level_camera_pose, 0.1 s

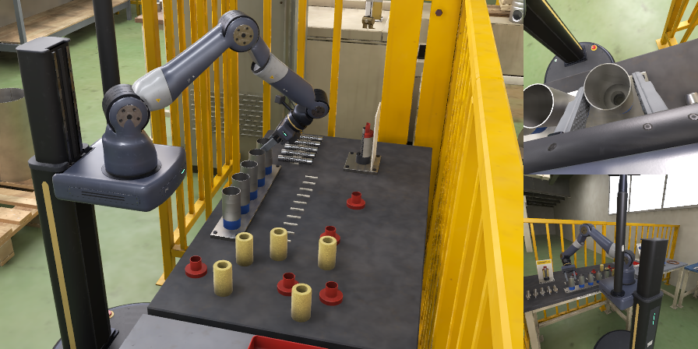R 13 807 1787, -68 71 19, 27 0 96, 57. Base. Camera 908, 0 45 89, 100 0 0
R503702697432571519527500596057 B500500500

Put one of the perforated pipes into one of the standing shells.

R503701697432571519527500596063
